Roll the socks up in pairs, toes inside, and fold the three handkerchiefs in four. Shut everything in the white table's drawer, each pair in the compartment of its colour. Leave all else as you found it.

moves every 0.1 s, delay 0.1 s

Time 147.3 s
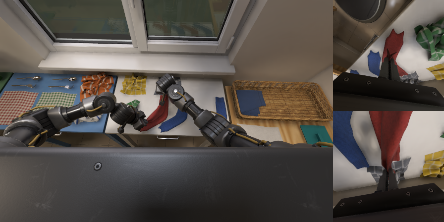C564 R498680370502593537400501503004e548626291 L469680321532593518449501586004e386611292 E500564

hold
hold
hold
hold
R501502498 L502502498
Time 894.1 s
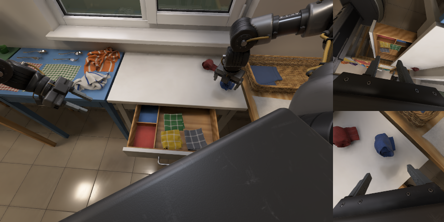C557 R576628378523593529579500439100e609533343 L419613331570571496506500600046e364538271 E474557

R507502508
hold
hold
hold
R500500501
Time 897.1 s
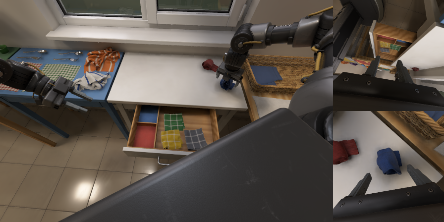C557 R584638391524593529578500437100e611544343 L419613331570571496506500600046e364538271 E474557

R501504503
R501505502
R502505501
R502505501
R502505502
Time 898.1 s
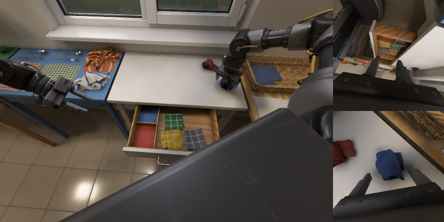C557 R585644394524593530578500437100e610546344 L419613331570571496506500600046e364538271 E474557

R501505501
R501505501
R501504501
hold
hold
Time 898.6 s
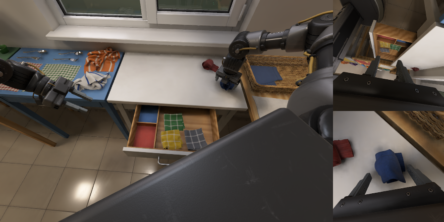C557 R586646394524593530578500437100e610548344 L419613331570571496506500600046e364538271 E474557

R500499499500500501497
R501499499e504504497 Le499500500
R501500499500500500497e504505498
hold
R500500500500500500497
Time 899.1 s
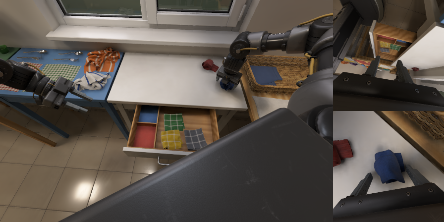C557 R586647394523593529578500437094e611549343 L419613331570571496506500600046e364538271 E474557

hold
R499499500500500500497
hold
R500500500500499500497
hold
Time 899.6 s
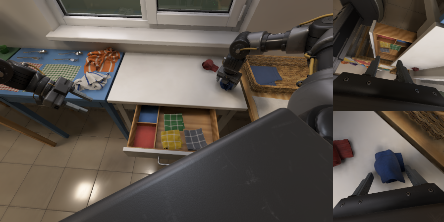C557 R586647394523593530578500437085e611549343 L419613331570571496506500600046e364539271 E474557

R500500499500500500497
hold
R500500500500500500497
hold
R500500500500500500497
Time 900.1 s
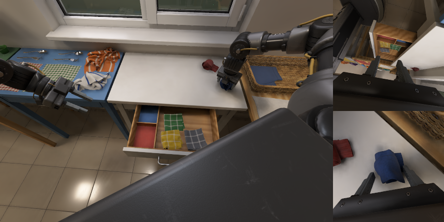C557 R586647394523593530578500438079e611549343 L419613331570571496506500600046e365538271 E474557

hold
R500499500500500500497
hold
R500500500500500500497
hold
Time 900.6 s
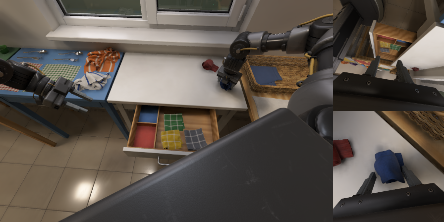C557 R586647394523593530578500438070e611549343 L419613331570571496506500600046e365538271 E474557

R500500500500500500497
hold
R500500500500500500497
hold
R500500499500500500497
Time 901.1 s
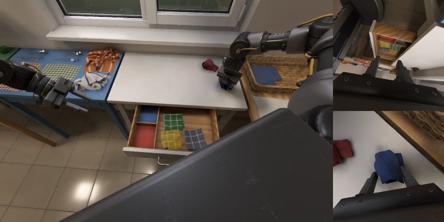C557 R586647394523593530578500438064e611549343 L419613331570571496506500600046e364538271 E474557

hold
R500499500500500500497
hold
R500500500500500500497
hold
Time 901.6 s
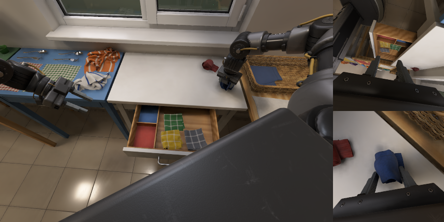C557 R586647394523593529578500438058e611549343 L419613331570571496506500600046e364538271 E474557

R500500500500500500497
hold
R500499500500500500497
hold
R500500500500500500497
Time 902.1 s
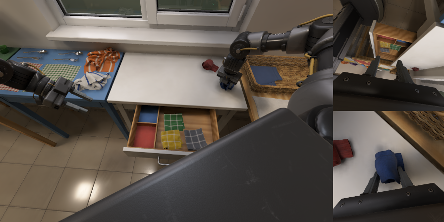C557 R586647394523593529578500438049e611549343 L419613331570571496506500600046e364538271 E474557

hold
R500500499500500500497
hold
R500500500500500500497
hold
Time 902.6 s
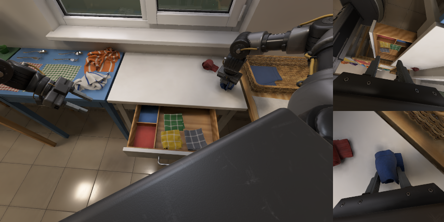C557 R586647394523593529578500438040e611549343 L419613331570571496506500600046e364538271 E474557

R499500500500500500497
hold
R500500500500500500497
hold
R500500500500500500497
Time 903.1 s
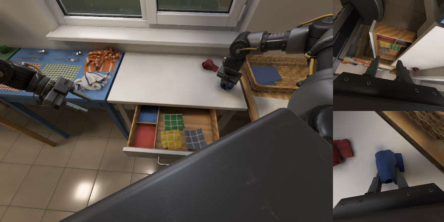C557 R586647394523593529578500438034e611549343 L419613331570571496506500600046e365538271 E474557

hold
R500499499500500500497
hold
R500500500500500500497
hold
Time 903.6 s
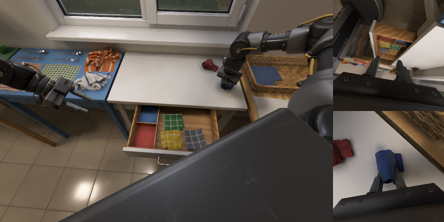C557 R586647394523593529578500438028e611549343 L419613331570571496506500600046e364538271 E474557

R500500500500500500497
hold
R500500500500500500497
hold
R500500500500500500497
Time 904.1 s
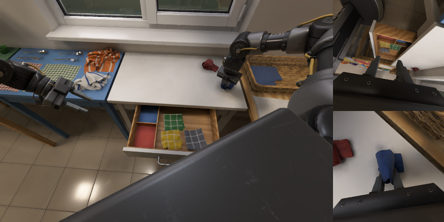C557 R586647394523593529578500437021e611549343 L419613331570571496506500600046e364538271 E474557

hold
R500500500500500500497
hold
R500500500500500500497
R500499500
R500490500
R499480499
R496470497500499500500
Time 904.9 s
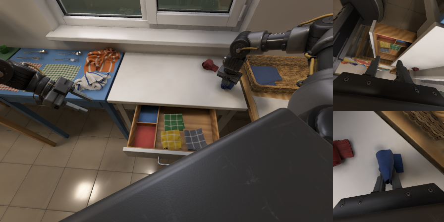C557 R586645394523593529578500438016e611549343 L419613331570571496506500600046e364538271 E474557

R494465495
R490463493500498500500
R486465491500497500500
R479472488500495499500e494483503
R473480484500494499500e489478506
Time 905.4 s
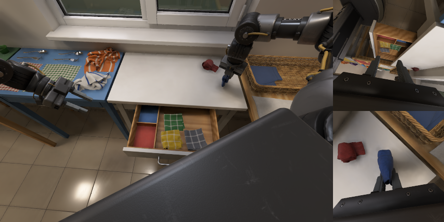C557 R583629392522593530580501440016e614542341 L419613331570571496506500600046e364539271 E474557

R469488483500493500500e484481509
R466492482499492500500e480481511
R465495482499492500500e476485513
R465497483500492500500e476489513
R464498482500493500500e473489514
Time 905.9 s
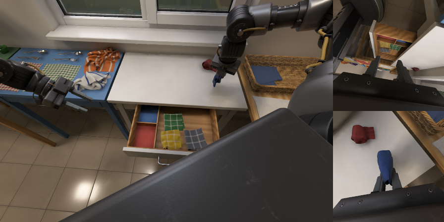C557 R565620383518592533587500451016e605532346 L419613331570571496506500600046e364538271 E474557

R465498482499493500500e469483513
R465498483499493500500e465485513
R464498483500493500500e465488512
R464498483500493500500
R465499482499493500500
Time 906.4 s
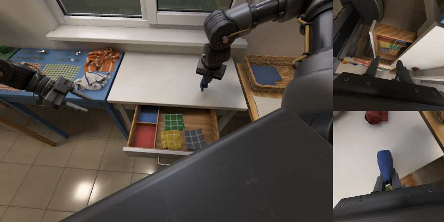C557 R546619373514592536593500463016e588525353 L419613331570571496506500600046e365538271 E474557

R465499482499493500500e462492509
R464500482500493501500e456486506
R465501481500494501500e456487504
R465503481500494501500e458494503
R465504481500494501500e460499503
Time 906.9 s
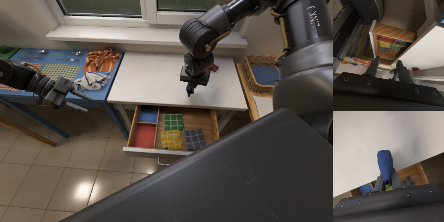C557 R527619364509593537597500475016e565520357 L419613331570571496506500600046e364538271 E474557

R466505481500494502500e459502501
R467507480500495502500e459505500
R466508480500495501500e457506498
R466510481500494501500e458507496
R466511482500494501500
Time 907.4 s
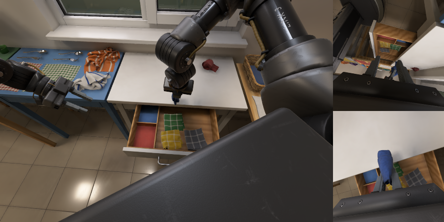C557 R511622354504593538599503483016e542521357 L419613331570571496506500600046e364538271 E474557

R468513483500494502500
R468515484500494502500
R471520485500495502500
R474525488500497502500
R478530490500498502500
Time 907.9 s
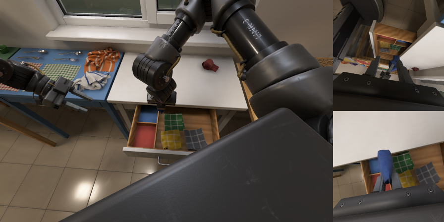C557 R491631344497593538600505495016e523528354 L419613331570571496506500600046e364538271 E474557

R481531492500499502500
R487525495
R492518497501499501500e490516497
R496510498e495506498
R499503499500500501500
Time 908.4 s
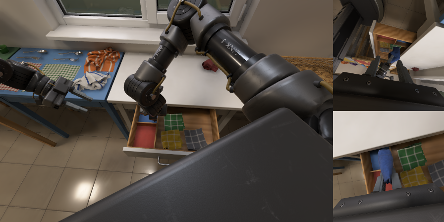C557 R483644341495592538600507496016e514542352 L419613331570571496506500600046e365538271 E474557

hold
hold
hold
hold
hold
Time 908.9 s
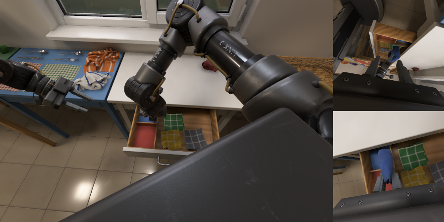C557 R482646341494592538600508496016e513543352 L419613331570571496506500600046e364538271 E474557

hold
hold
R500501501
R499502502500500499500
R499503503500500498500
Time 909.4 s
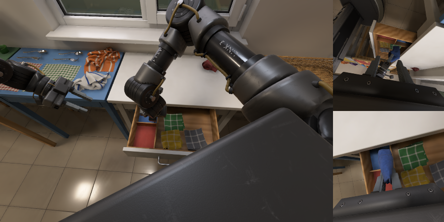C557 R482646341494592538600508496016e513543352 L419613331570571496506500600046e365538271 E474557

R499504503500500498500
R499505503500501498500
R499505503500501498500
R499504503500501498500
R499504503500501498500
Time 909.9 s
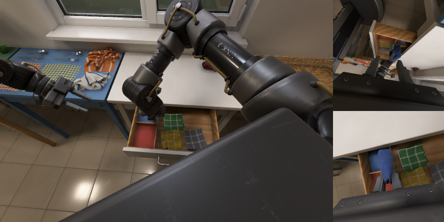C557 R482648342498593538600504495016e512544352 L419613331570571496506500600046e365538271 E474557

R500504503500500498500
R500505503500500498500
R499505502500501498500
R499505502500501498500
R499505502500501498500
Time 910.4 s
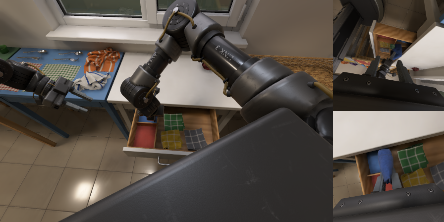C557 R481651344502593538600500494016e511546351 L419613331570571496506500600046e364538271 E474557

R499505502500501498500
R499505501500500498500
R500505501500500498500
R500505501
R499505501
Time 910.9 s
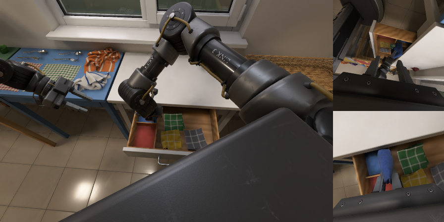C557 R481653345506593537600497492016e509549350 L419613331570571496506500600046e365538271 E474557

R499506501
R500506501
R500505500
R499505500
R498505501500500499500
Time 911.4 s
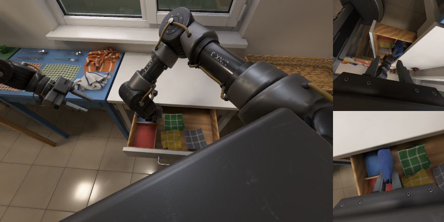C557 R481656345506592538600496492016e508551350 L419613331570571496506500600046e365538271 E474557

R499506501
R499506500
R498505500
R497504501
R496504501500500501500
